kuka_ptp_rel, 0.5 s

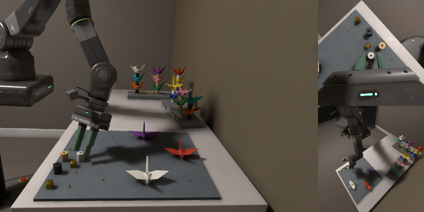R joints 34 65 83 -40 41 -55, 438 -425 45, -25 -34 -91, -81 59 0, 32. Torso joints 529. Base. Camera 598 -1026 381, 9 95 -31, 99 -7 7

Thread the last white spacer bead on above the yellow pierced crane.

PTP_REL {A1 0.05, A2 1.29, A3 -0.25, A4 -0.83, A5 -0.81, A6 1.02}
